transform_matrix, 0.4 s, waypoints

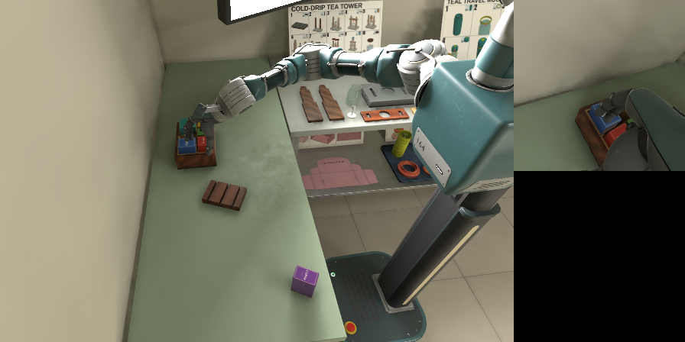R 613 -279 146, 24 17 -96, 60 -80 1, 73, tips 15 3 124, 24 91 125, 6 91 125, -10 40 66, -21 39 59. Base. Camera 544 430 787, -10 -66 -74, -99 15 0
matrix: 0.766 0.597 0.239 0.613 0.574 -0.802 0.167 -0.279 0.291 0.010 -0.957 0.146; gripper: 0.073; thumb: 0.015 0.003 0.124; index: 0.024 0.091 0.125; middle: 0.006 0.091 0.125; ring: -0.010 0.040 0.066; little: -0.021 0.039 0.059
base: 0.000 0.000 0.000

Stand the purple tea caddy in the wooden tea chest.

matrix: 0.455 0.882 0.125 0.585 0.852 -0.471 0.226 -0.227 0.258 0.003 -0.966 0.144
